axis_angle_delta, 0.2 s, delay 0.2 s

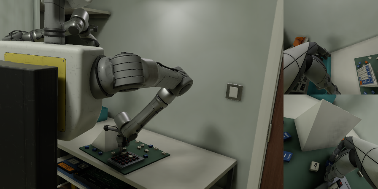R 582 -34 20, 0 0 -100, 97 26 0, 6, tips 17 35 123, 19 67 124, 7 47 80, -11 43 72. L 591 160 493, 0 0 -100, -100 0 0, 104, tips 9 10 133, 25 -112 135, 6 -113 135, -11 -113 131. Base. Camera -667 -537 621, 93 30 -20, 32 -94 7

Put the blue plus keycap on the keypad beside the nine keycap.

right position: 0.1 -0.1 1.1; rotation: -0.01 0.02 1.00 7.9; gripper: 0.0; thumb: 0.0 0.5 -0.2; index: 0.0 -0.4 -0.2; middle: 0.0 0.0 -0.5; ring: 0.0 0.0 -0.5
left position: 0.0 0.0 0.0; rotation: -0.09 1.00 0.04 0.1
